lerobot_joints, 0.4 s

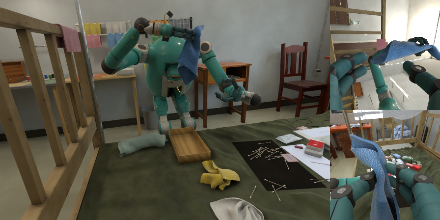R joints 92 61 -21 103 111 -55 68, 568 -34 638, 23 94 -24, 97 -23 2, 4, tips 0 -14 147, 12 7 147, -12 7 148. L joints 59 26 5 63 134 -85 90, 582 120 376, 5 -91 41, -1 41 91, 56, tips 0 37 146, 12 -36 146, -12 -36 147. Torso joints 302. Base. Camera 1448 -365 597, -93 19 -32, 22 97 -6
{"right_j1.pos": 91.6, "right_j2.pos": 61.3, "right_j3.pos": -20.8, "right_j4.pos": 102.6, "right_j5.pos": 110.7, "right_j6.pos": -54.8, "right_j7.pos": 68.2, "right_grip.pos": 3, "right_thumb_x.pos": 0.0, "right_thumb_y.pos": -14.4, "right_thumb_z.pos": 147.0, "right_index_x.pos": 11.5, "right_index_y.pos": 6.7, "right_index_z.pos": 147.2, "right_middle_x.pos": -11.5, "right_middle_y.pos": 7.5, "right_middle_z.pos": 147.6, "left_j1.pos": 59.0, "left_j2.pos": 25.8, "left_j3.pos": 5.0, "left_j4.pos": 63.2, "left_j5.pos": 134.0, "left_j6.pos": -85.3, "left_j7.pos": 90.0, "left_grip.pos": 44, "left_thumb_x.pos": 0.0, "left_thumb_y.pos": 37.0, "left_thumb_z.pos": 145.6, "left_index_x.pos": 11.5, "left_index_y.pos": -35.7, "left_index_z.pos": 146.4, "left_middle_x.pos": -11.5, "left_middle_y.pos": -35.8, "left_middle_z.pos": 146.6, "t1.pos": 301.7, "forward.pos": 0.0, "left.pos": 0.0, "turn_left.pos": 0.0}

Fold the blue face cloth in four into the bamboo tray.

{"right_j1.pos": 93.1, "right_j2.pos": 61.4, "right_j3.pos": -20.4, "right_j4.pos": 101.9, "right_j5.pos": 111.4, "right_j6.pos": -55.9, "right_j7.pos": 68.6, "right_grip.pos": 0, "right_thumb_x.pos": 0.0, "right_thumb_y.pos": 3.7, "right_thumb_z.pos": 139.2, "right_index_x.pos": 11.5, "right_index_y.pos": -5.3, "right_index_z.pos": 141.9, "right_middle_x.pos": -11.5, "right_middle_y.pos": -6.0, "right_middle_z.pos": 141.3, "left_j1.pos": 58.7, "left_j2.pos": 24.4, "left_j3.pos": 5.3, "left_j4.pos": 62.8, "left_j5.pos": 134.5, "left_j6.pos": -85.5, "left_j7.pos": 88.5, "left_grip.pos": 44, "left_thumb_x.pos": 0.0, "left_thumb_y.pos": 36.7, "left_thumb_z.pos": 145.5, "left_index_x.pos": 11.5, "left_index_y.pos": -35.9, "left_index_z.pos": 146.3, "left_middle_x.pos": -11.5, "left_middle_y.pos": -36.4, "left_middle_z.pos": 146.5, "t1.pos": 301.7, "forward.pos": 0.0, "left.pos": 0.0, "turn_left.pos": 0.0}
